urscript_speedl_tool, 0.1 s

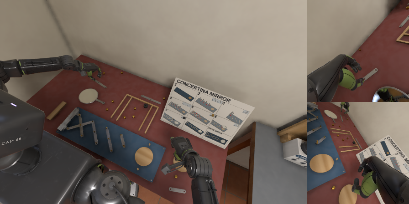R 137 679 172, -1 100 1, -20 -1 98, 10, tips 18 29 106, 18 65 108, 6 43 74, -10 40 66, -21 39 60. L -349 750 676, 3 100 3, -66 4 -75, 24, tips 15 -27 125, 24 -66 126, 6 -66 125, -10 -40 66, -22 -39 60. Base. Camera 838, 5 84 54, 100 -6 0

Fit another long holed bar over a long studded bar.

speedl(in_tool([0.000, 0.000, 0.000, 0.00, 0.00, 0.00]), a=5) # right
rq_move(227) # right
set_thumb([0.000, 0.000, 0.000]) # right
set_index([0.000, 0.000, 0.000]) # right
set_middle([0.000, 0.000, 0.000]) # right
set_ring([0.000, 0.000, 0.000]) # right
set_little([0.000, 0.000, 0.000]) # right
speedl(in_tool([-0.039, -0.023, 0.119, -0.01, -0.01, -0.26]), a=5) # left
rq_move(193) # left
set_thumb([0.000, 0.000, 0.000]) # left
set_index([0.000, 0.000, 0.000]) # left
set_middle([0.000, 0.000, 0.000]) # left
set_ring([0.000, 0.000, 0.000]) # left
set_little([0.000, 0.000, 0.000]) # left
set_base([0.000, 0.000, 0.00])
